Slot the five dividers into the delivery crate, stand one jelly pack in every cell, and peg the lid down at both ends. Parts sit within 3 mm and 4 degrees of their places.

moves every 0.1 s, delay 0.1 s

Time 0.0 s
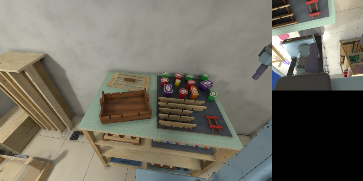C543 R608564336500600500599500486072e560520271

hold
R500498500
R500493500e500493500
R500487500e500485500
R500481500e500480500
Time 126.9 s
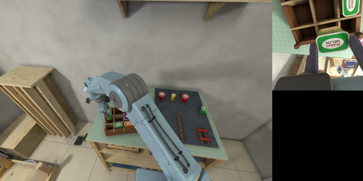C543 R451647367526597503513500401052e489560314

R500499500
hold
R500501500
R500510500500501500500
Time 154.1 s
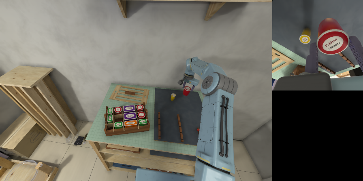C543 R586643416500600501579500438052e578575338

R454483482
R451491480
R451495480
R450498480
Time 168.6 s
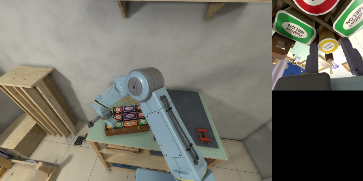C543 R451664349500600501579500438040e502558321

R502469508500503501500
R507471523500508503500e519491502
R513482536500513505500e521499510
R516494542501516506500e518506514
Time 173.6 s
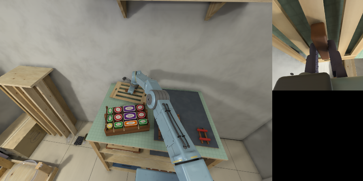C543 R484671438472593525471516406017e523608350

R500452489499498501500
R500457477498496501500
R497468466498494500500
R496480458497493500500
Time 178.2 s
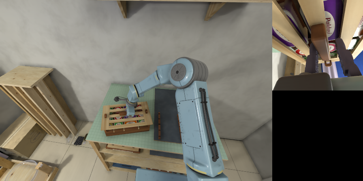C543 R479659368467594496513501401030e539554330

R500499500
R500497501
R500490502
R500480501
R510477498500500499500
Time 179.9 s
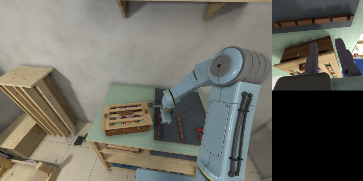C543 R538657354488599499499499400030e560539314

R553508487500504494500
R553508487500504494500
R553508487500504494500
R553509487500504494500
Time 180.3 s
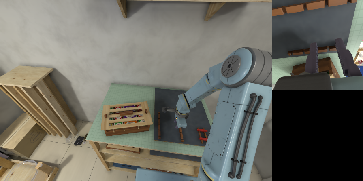C543 R561661348497600499493499400030e566538311

R553509487500504494500e517504498
R549508488500503494500e516504498
R542506490499503495500e512504499
R531504492500502496500e508503500
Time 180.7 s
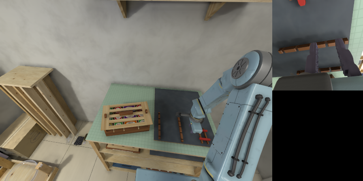C543 R583664343505600499488500401030e573540310

R520503495500501497500e505502501
R510501498500501498500
R503501500
hold
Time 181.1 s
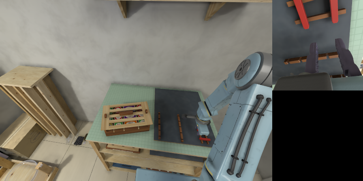C543 R591665341508600499486500401030e576541309

R500500500
hold
R505503505500500500494
R513509512
R518515516
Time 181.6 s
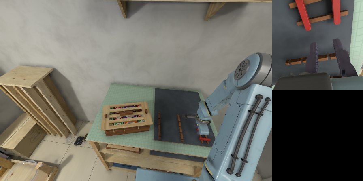C543 R592667343508600499486500401024e577542310

R518519514500501499500
R513519508
R506515500
R501509496500500500500
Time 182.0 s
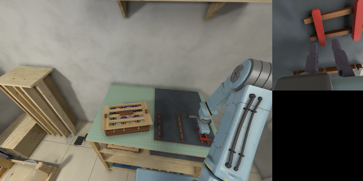C543 R599674347509600499485500401024e582549316

R499504497
hold
hold
R500500500500500500485
hold
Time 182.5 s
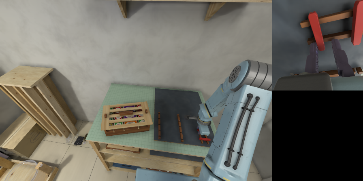C543 R599676346509600499485500401024e582551318

hold
hold
R500497500
R499485501
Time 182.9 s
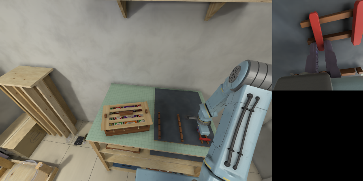C543 R599676346509600499485500401011e582551318

R494473501500499500497
R477473503500498500500
R459479507500497500500e474483493
R448486509500496500500
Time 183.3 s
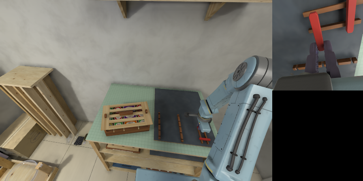C543 R595667347509600499487500401011e578544313

R447490508500496500500
R446492508499496500500
R447493508499496501500
R447492509500496501500
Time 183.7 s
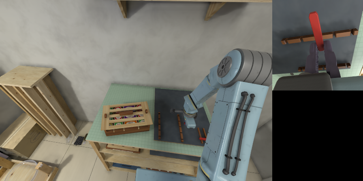C543 R572662351509600499492500400011e564540313

R447492508500496500500
R446492508500496500500e472497500
R446492509500496500500e475499500
R447492509500496500500e474500501
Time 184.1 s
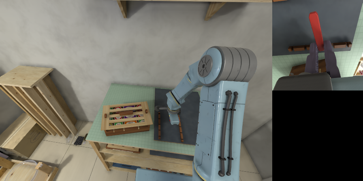C543 R549658354509600499498500400011e550538314

R445492509500495501500
R446492508500495501500
R448492508500496500500
R446492508500496500500
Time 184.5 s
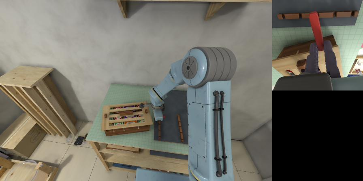C543 R526655358509600500505500400011e539538314

R447493508500496500500
R454494507500496500500
R462494506500497501500
R474496505500498501500e491505503
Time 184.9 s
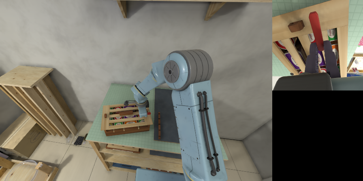C543 R504652362509600500511499401011e527541315

R485498503e496503503
R494499501
hold
R500500500
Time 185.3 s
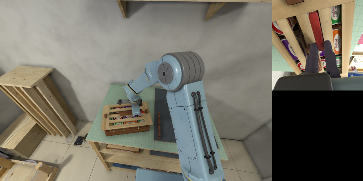C543 R496650363508600500513499401011e524542316

hold
R500501501
R501508508
R501515515501500499500
R500517516
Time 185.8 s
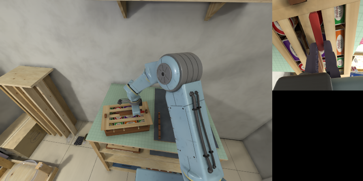C543 R496653365508600501513500401011e524543317

R500515512
R504511507
R507508503
R508503501
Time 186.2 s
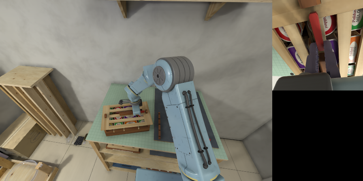C543 R497658370509600501513500401011e522549322

R510501501
R513500502
R517500502
R519500503
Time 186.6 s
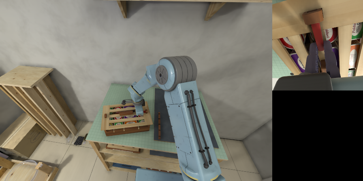C543 R502659370509600501513500401011e525549323

R517500503
R510500502
hold
hold
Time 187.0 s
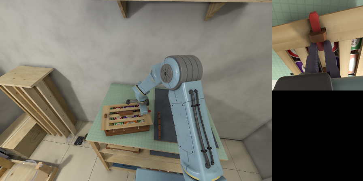C543 R507659371509600501513500401011e528548323

hold
R500500500500500500513
hold
hold
hold
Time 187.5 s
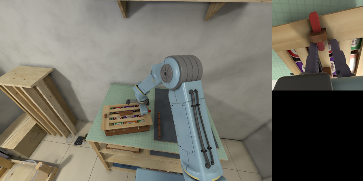C543 R508659371509600501513500401024e528548323

R500499501
R500498502
R500489502
R500477501
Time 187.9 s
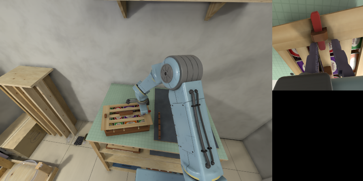C543 R508658372509600501513500401024e529548323

R510474494500501500500
R528482485500503499500e519482483
R542494477500504499500
R546504474500504499500
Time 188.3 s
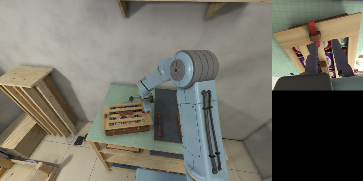C543 R515649368510600501510500400024e533541317

R547510474499504498500
R548511474499505498500
R548511473500505499500
R547511473500504499500
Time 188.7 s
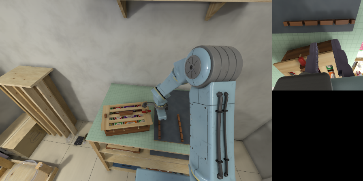C543 R536653356512599500503500400024e541537312

R547511474500504498500
R547511474500504498500
R547511473500505498500e520499498
R548511474500505498500
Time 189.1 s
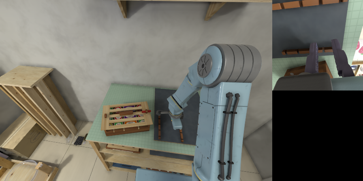C543 R556658344514599500497500400024e548535310

R548511473500504499500
R547511473500504499500
R545510475499505498500
R538509479499504498500
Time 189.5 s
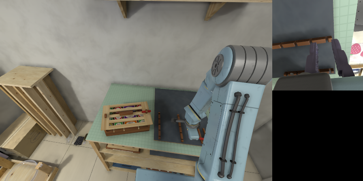C543 R577663333515599499490500400024e558536310

R528507484
R518504490500501499500
R509502495500501499500
hold
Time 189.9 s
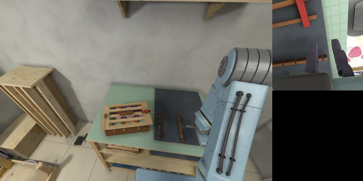C543 R588666327517599498487500401024e564538311

hold
hold
R510505509500501500500
R519511516
R521516516500501500500
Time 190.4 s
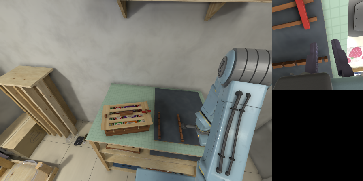C543 R590667328517598498487500401024e565539312

R517518512
R511517504
R505513498
R500506497
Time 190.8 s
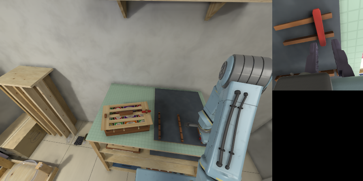C543 R597674332517598497486500401024e571546318

hold
R500500499
hold
R500500500500500500485
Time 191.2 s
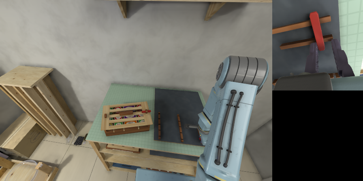C543 R597676332517598497486500401024e571547320

hold
hold
hold
R500498500
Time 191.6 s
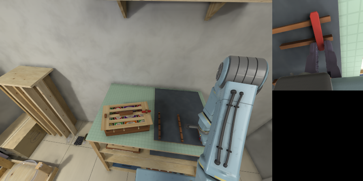C543 R597676332517598497486500401012e571547320

R500486500
R497472501
R483467502e491474471
R466471504500499500500e479477477
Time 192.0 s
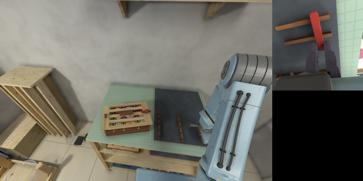C543 R596670332517598498486500401011e571542314

R453480506500498500500e470483488
R448489507500497500500e466490496
R446494508500497500500
R446495507500498500500
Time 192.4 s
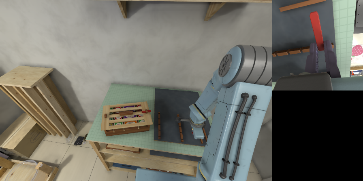C543 R578660334518598498488500401011e559535308

R446495507500498500500
R446495507499497500500
R446495507500497501500
R446495507500497501500
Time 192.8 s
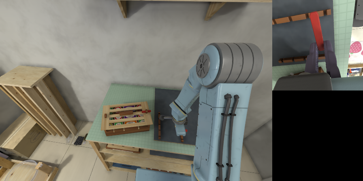C543 R555658337518598498492500400011e544533307

R447496506500497500500e477501499
R446496507500498500500
R446495507500498500500
R446495507500497500500
